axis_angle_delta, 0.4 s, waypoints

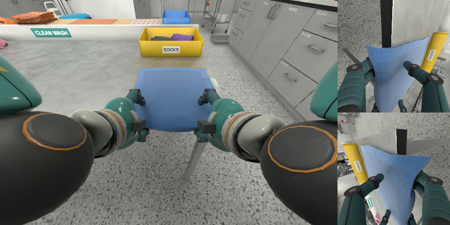R 394 -86 802, 78 10 -62, -62 0 -78, 46, tips 0 -30 145, 12 32 148, -12 32 148. L 396 72 798, 76 -10 -64, 65 0 76, 43, tips 0 30 145, 12 -29 148, -12 -30 147. Base. Head 0 48. Camera 188 0 1036, 67 0 -74, 0 -100 0

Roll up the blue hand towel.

right position: -1.3 0.1 1.0; rotation: 0.89 -0.45 -0.04 0.1; gripper: 2.2; thumb: 0.0 0.9 -0.2; index: 0.0 -1.6 -0.3; middle: 0.0 -1.5 -0.3
left position: -1.5 0.0 1.1; rotation: -0.94 0.31 -0.16 0.1; gripper: 1.4; thumb: 0.0 -1.2 -0.3; index: 0.0 1.6 -0.4; middle: 0.0 1.7 -0.3
base: 0.0 0.0 0.0
head: -0.1 0.0
